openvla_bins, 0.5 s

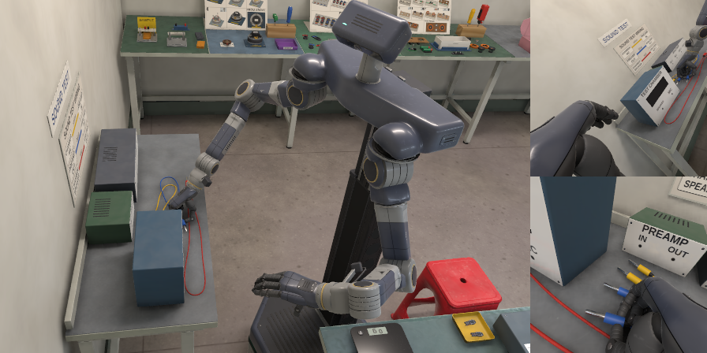R -297 174 1675, 5 96 26, -94 14 -31, 2, tips 18 34 106, 19 58 107, 6 43 72, -10 40 64, -21 39 58. L 34 299 1148, -47 56 69, 77 64 1, 96, tips 15 12 123, 21 -106 124, 4 -106 125, -13 -107 122, -28 -104 102. Base. Camera 1198, 9 -78 -62

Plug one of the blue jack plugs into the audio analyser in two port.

129 118 121 128 128 128 0 128 126 130 128 130 130 128 128 124 128 128 124 128 128 125 128 128 128 128 128 128 255 128 128 128 128 128 128 128 128 128 128 128 128 128 128 128 128 128 128
